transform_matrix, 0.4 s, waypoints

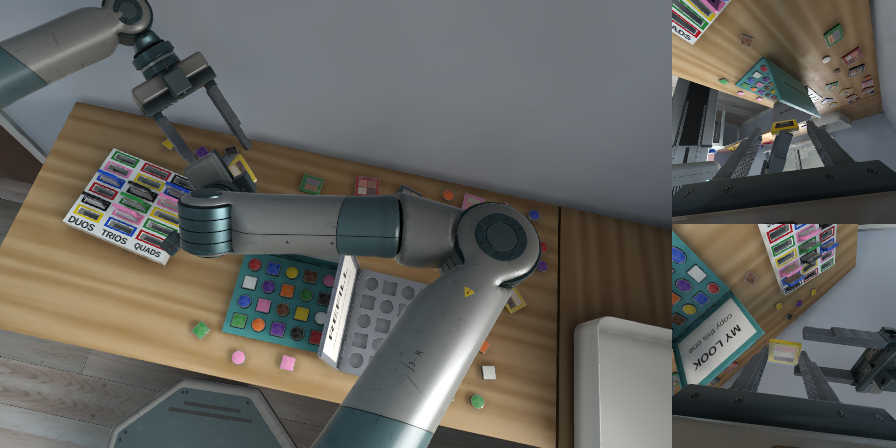R 604 -81 266, 64 11 -76, 56 61 56, 55. L 630 -53 276, -53 -62 -58, 76 -65 0, 82. Camera 251 -254 978, 38 -2 -93, 14 -99 7
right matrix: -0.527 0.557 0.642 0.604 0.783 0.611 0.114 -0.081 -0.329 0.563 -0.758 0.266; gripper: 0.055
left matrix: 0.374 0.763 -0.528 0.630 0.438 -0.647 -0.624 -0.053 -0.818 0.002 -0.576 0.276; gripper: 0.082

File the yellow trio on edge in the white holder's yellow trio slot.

right matrix: -0.535 0.528 0.660 0.611 0.769 0.628 0.121 -0.070 -0.351 0.572 -0.742 0.270; gripper: 0.044
left matrix: 0.373 0.763 -0.528 0.630 0.436 -0.647 -0.626 -0.052 -0.819 0.003 -0.574 0.276; gripper: 0.047
